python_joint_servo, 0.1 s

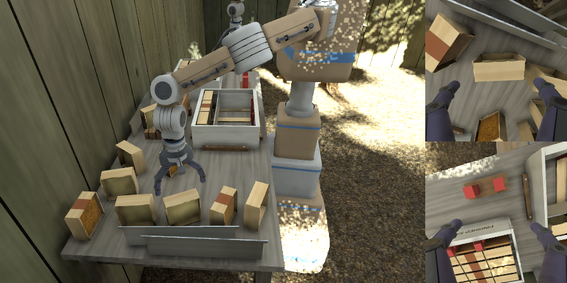R joints 106 47 -116 118 -73 3 78, 339 -312 237, 0 0 -100, 16 99 0, 111, tips 0 -64 146, 0 64 146. L joints 91 60 -124 57 -61 19 -56, 369 591 154, 0 -1 -100, 84 54 -1, 121, tips 0 69 146, 0 -68 147. Torso joints 638. Base. Camera 130 1135 728, 20 -79 -58, -98 -21 -4
right.servo_j([1.855, 0.827, -2.018, 2.055, -1.270, 0.055, 1.359])
right.gripper.move(0.111)
right.move_thumb(0.000, -0.064, 0.146)
right.move_index(0.000, 0.064, 0.146)
left.servo_j([1.597, 1.042, -2.170, 0.994, -1.070, 0.326, -0.975])
left.gripper.move(0.121)
left.move_thumb(0.000, 0.069, 0.146)
left.move_index(0.000, -0.068, 0.147)
torso.move(0.638)
base.move(0.000, 0.000, 0.000)

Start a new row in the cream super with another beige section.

right.servo_j([1.855, 0.827, -2.018, 2.056, -1.271, 0.055, 1.359])
right.move_thumb(0.000, -0.064, 0.147)
left.servo_j([1.523, 1.003, -2.179, 0.896, -1.014, 0.371, -0.987])
